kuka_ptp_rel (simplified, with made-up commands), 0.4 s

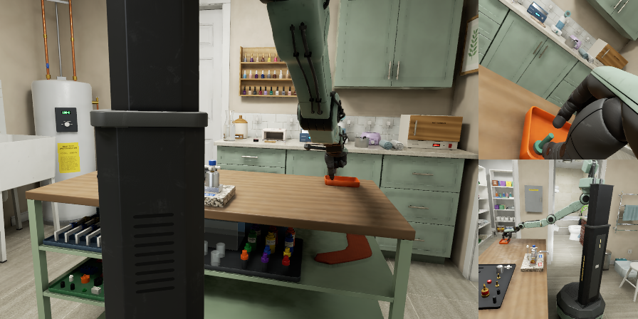R joints -52 51 30 -6 -24 8, 605 690 873, 22 26 -94, 62 71 34, 12, tips 19 35 149, 21 78 150, 8 53 89, -13 48 80. Torso joints 646. Base. Camera -112 -462 1143, 25 95 -17, 97 -25 2

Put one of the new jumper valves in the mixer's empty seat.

PTP_REL {A1 0.04, A2 0.17, A3 -0.55, A4 -0.01, A5 0.38, A6 0.00}
SET_torso({t1 34.4})
